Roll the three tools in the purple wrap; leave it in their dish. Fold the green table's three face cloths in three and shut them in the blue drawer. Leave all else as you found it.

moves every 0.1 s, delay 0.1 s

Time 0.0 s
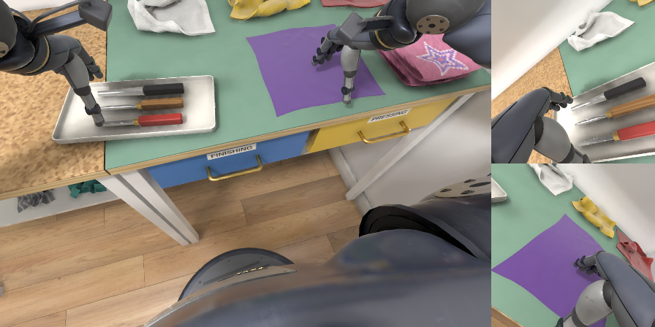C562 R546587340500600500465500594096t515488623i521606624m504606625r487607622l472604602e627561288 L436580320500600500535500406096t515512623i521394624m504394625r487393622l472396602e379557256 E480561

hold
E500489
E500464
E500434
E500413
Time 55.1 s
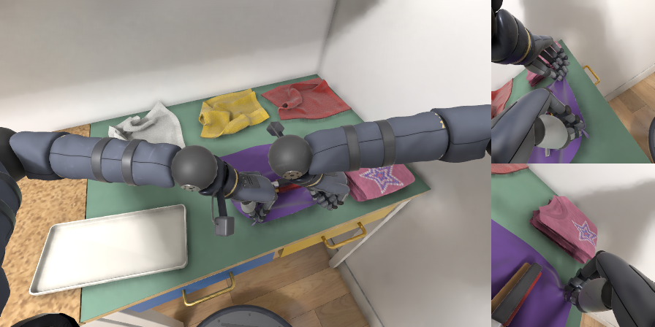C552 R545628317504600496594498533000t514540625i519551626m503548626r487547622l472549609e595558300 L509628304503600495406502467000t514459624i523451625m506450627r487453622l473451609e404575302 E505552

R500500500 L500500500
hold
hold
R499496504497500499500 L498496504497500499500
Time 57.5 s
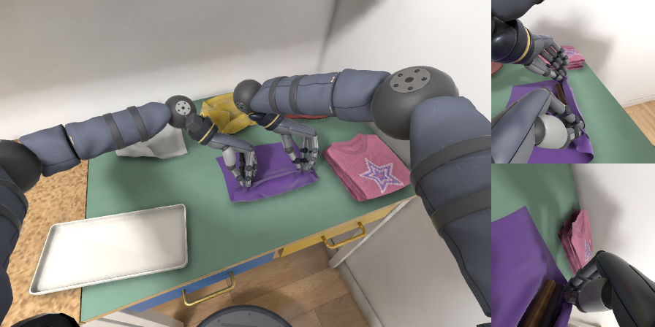C552 R538626339523575438594499535000t514540625i519551626m504548626r487547622l472549609e554555308 L502626326524575439406502465000t513459624i523451625m506449627r487453622l473451609e405581300 E505552

hold
L500500500500500500500
hold
hold
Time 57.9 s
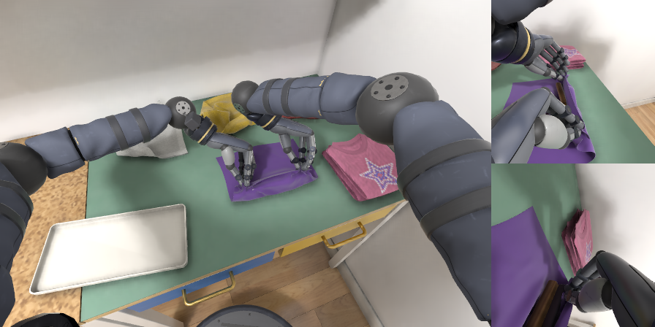C552 R537626339524574438594499535000t514541625i519551626m503548626r487547622l472549609e552555308 L501626326524574438406502465000t513459624i523451625m504450627r487453622l473451609e405582300 E505552

R500502501 L500501500
R500503501 L500503500
R500504500 L500504501
R500505500 L500504502
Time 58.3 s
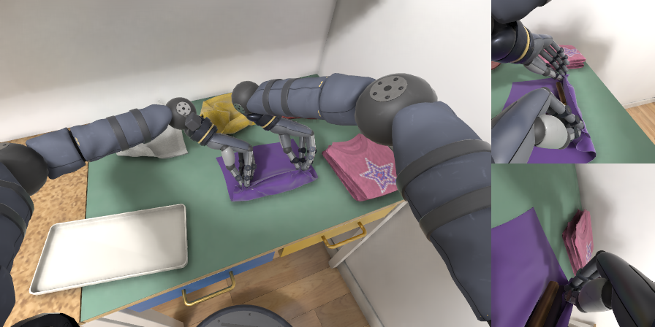C552 R538626339524574438594499535000t514541625i519551626m503548626r487547622l472549609e552556308 L501627326524574438406502465000t513459624i523451625m504450627r487453622l473451609e406583300 E505552

R500506501 L500504502
R500507501 L499504501
R500507500t505530486 L499503501
hold
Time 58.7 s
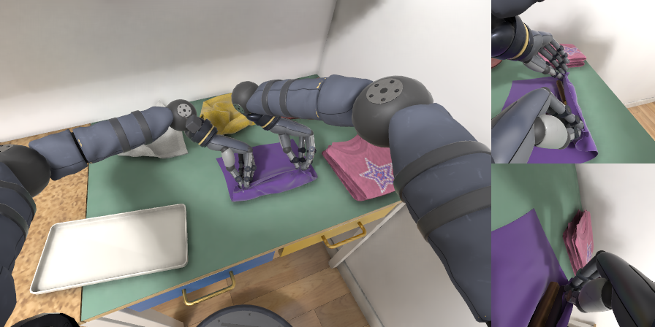C552 R538627340524574438594499534000t514541625i519552626m503548626r487547622l472549609e551557308 L501628327524574438406502465000t513459624i523451625m504450627r487453622l473451609e406583301 E505552

hold
hold
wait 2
L501501502
L501501503
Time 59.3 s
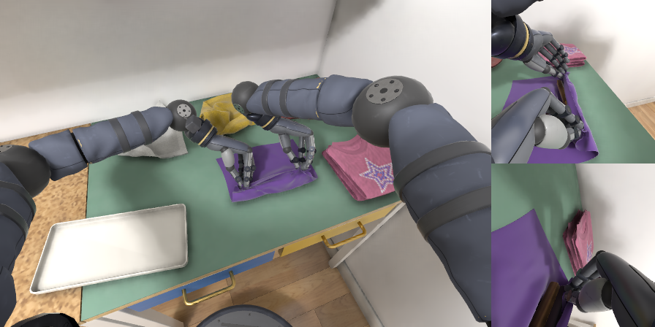C552 R538627340524574437594499534000t514541625i519552626m503548626r487547622l472549609e551557308 L501628327524574438406502465000t513459624i523451625m504450627r487453622l473451609e406583301 E505552

hold
hold
hold
R502507501t505529486m501491495 L498500501t506471486i496516492m501510494r500499500
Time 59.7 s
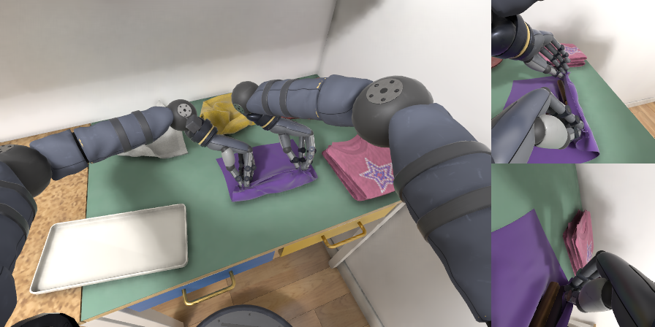C552 R538627340524574437594499534000t514541625i519552626m503548626r487547622l472549609e551557308 L501629327524574438406502465000t513459624i523451625m504450627r487453622l473451609e407583301 E505552

R503507502t503517492i501492496m501500497r499507500l498506501 L496500500t504483493i498506497m501502497r500493501l499495501
R505507502t502495499i501508500m501510499r499521502l498517501 L496501500t503505498i499490500m501490498r499479502l498486501
R506506502t502481500i501514499m501517499r500519500l501522500e504506501 L496501501t502519500i499481500m501485499r499481500l499480500
R506505503t504479501i501517500m501519500e504506500 L496501501t503523501i499480499m500481499r501488499
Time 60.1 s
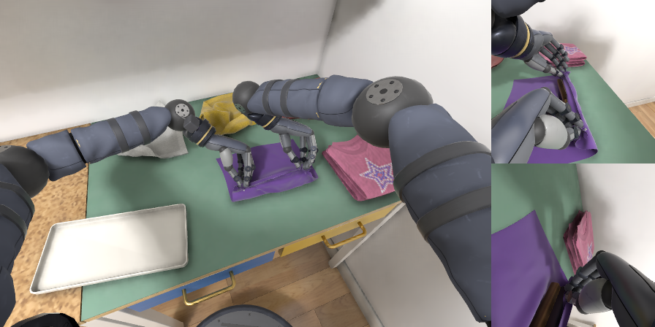C552 R539627341524574437594499535001t511539623i520555625m504555625r486561623l470561610e552558308 L500629327524574438406502465000t514459623i522445625m504443625r487439624l471442610e406583300 E505552

R505504502t506481501i501514500r501508498e502505501 L496500500t501516501i499486500m500488500r501492498l501493499
Rt508485501i501507500l501504499 Lt500505500i499495500l501494499
Rt510489501
Rt505496500r500501500l500501500 Lr500499500
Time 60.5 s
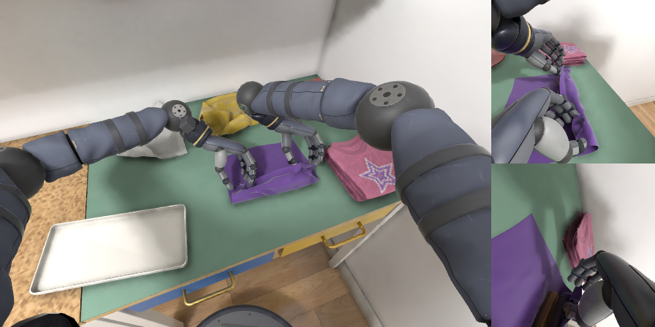C552 R540628341524574437594499534038t515518624i521571625m504571625r488571621l473573609e553559308 L498629327524574438406502465035t515478624i521428625m504428625r487429621l472428609e404583299 E505552

Rt500503500
Rt498506500
Rt498509499i500496499m500498499
Rt500519496i499490498m500495498 L500500499
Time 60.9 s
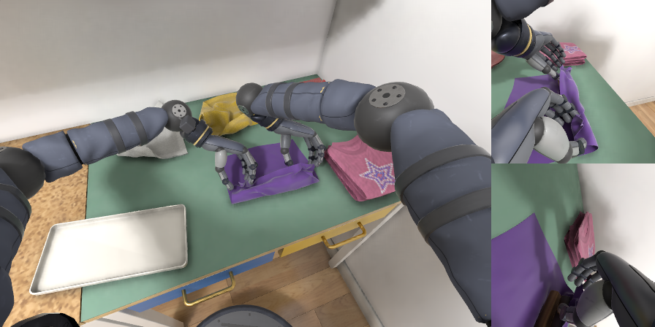C552 R540629341524574438594499534036t516520624i521571625m504571625r488572621l472574609e553559308 L498629327524574438406502465035t515478624i521428625m504428625r487428621l472426609e404583299 E505552

Rt499501500i500501500m500501500
Ri500505501m500502501 L500500499
hold
hold
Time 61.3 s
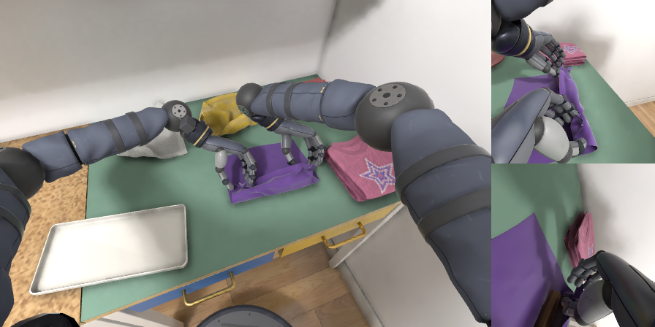C552 R540629341524574438594499535029t515526623i521569625m504571625r488572621l472574609e553559307 L498629326524574438406502465035t515478624i521428625m504428625r487428621l472426609e404583299 E505552

hold
R500499502503500501500 L498499502503500501500
R499498505506500502500 L498498504506500502500
R498497506507500502500e509499500 L498497506507500503500
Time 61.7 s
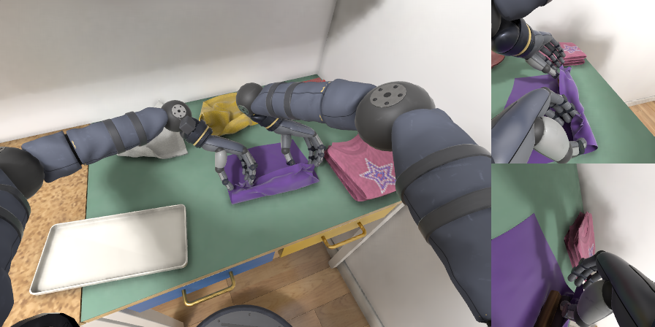C553 R540629342523577440594499534033t515523624i521571625m504571625r488572621l472574609e554558307 L498629327524576440406502465035t515478624i521428625m504428625r487428621l472426609e404582299 E505552

R498497506507500502500 L498497506507500503500
R499498507508500503500 L497497507508500503500
R498497508509500504500 L497496507509500503500e496488502
R497496507511500504500 L497496506511500504500
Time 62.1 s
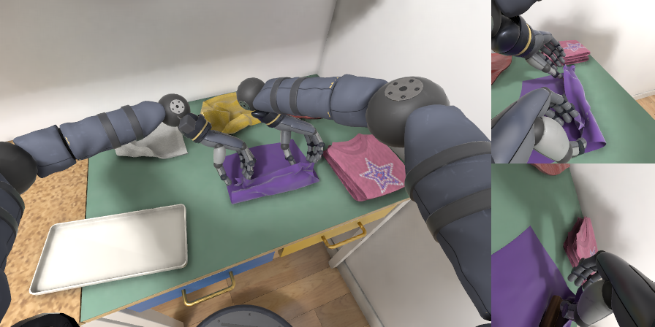C553 R539628345520583448594498534033t515523624i521571625m504571625r488572621l472574609e557557308 L497628330520583448406501465035t515478624i521428625m504428625r487428621l472426609e403580299 E505552

R498495507513500504500 L497495507513500504500
R498494508514500505500e514484499 L497495508514500504500
R497495509514500505500 L497494509514500505500
R497494510514500505500 L497494510514500505500
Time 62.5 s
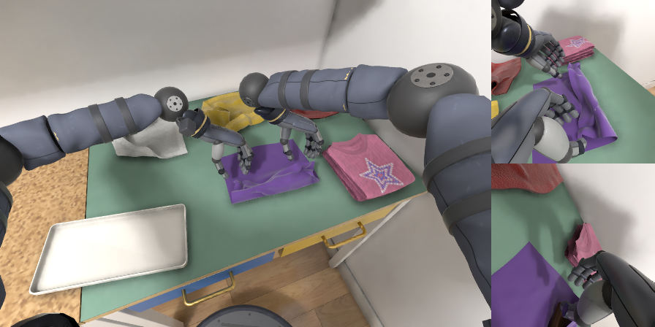C552 R537626350514593467594498534033t515523624i521571625m504571625r488572621l472574609e564550308 L495626334514593467406502466035t515478624i521428625m504428625r487428621l472426609e400573299 E505552

R497494510513500505500 L496495509513500505500
R498496506508500503500 L497496506508500503500
hold
hold
